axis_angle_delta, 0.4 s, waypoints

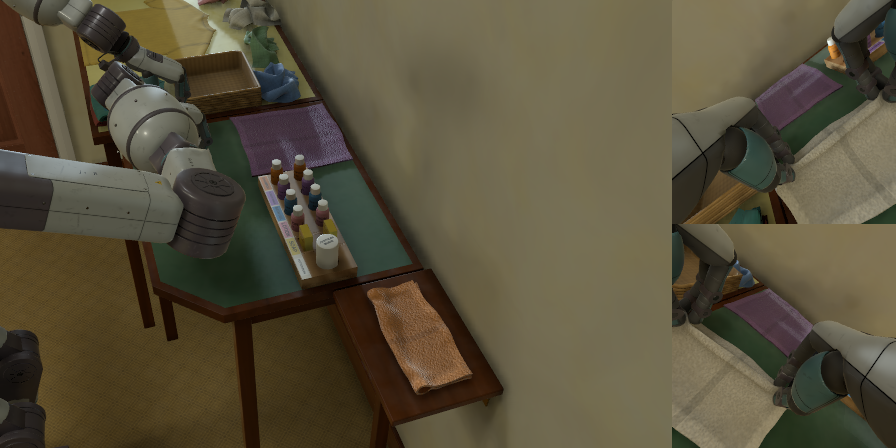R 539 250 87, 5 0 -100, 99 16 5, 1, tips 22 47 154, 30 68 156, 6 70 156. L 536 434 86, 5 0 -100, -99 12 -5, 0, tips 22 -47 154, 30 -68 156, 6 -65 155. Base. Camera 379 -1128 1134, 26 68 -68, 94 -33 3

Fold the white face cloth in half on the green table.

right position: 0.0 0.0 1.9; rotation: 0.02 -1.00 -0.01 1.7; gripper: 0.0; thumb: 0.1 2.1 -0.7; index: -0.1 -1.7 -0.6; middle: 0.1 -0.9 -0.4
left position: -0.1 0.0 1.9; rotation: -0.02 -1.00 0.02 1.5; thumb: 0.2 -2.2 -0.8; index: -0.1 1.5 -0.6; middle: 0.0 0.8 -0.4
base: 0.0 0.0 0.0
